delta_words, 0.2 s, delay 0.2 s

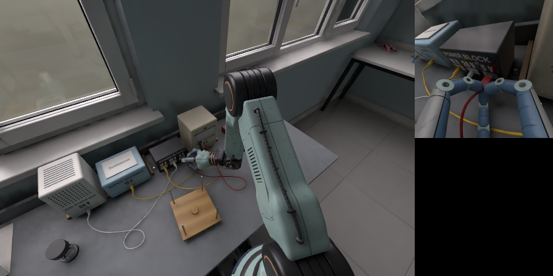R -108 679 477, -85 45 27, 52 69 50, 4, tips 0 -10 133, 7 5 129, -10 5 135. Base. Camera 720, 0 74 68, 100 0 0

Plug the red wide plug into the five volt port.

R left 2 down 3 away 2 tipaway 12 ccw 4 tipright 11 close 4t500508495i498498499m510495492 B500500500
